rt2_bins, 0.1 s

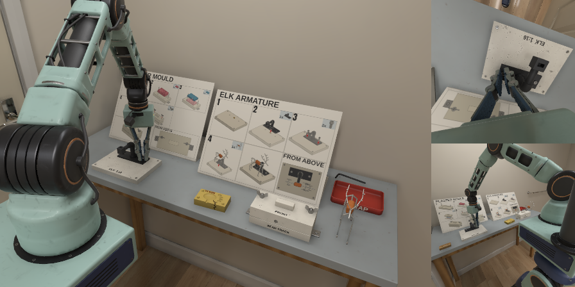R 527 271 47, -1 0 -100, -58 81 0, 8. Camera -206 -438 636, 77 43 -48, 50 -87 2

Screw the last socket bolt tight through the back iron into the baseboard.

0 128 128 128 128 128 85 255
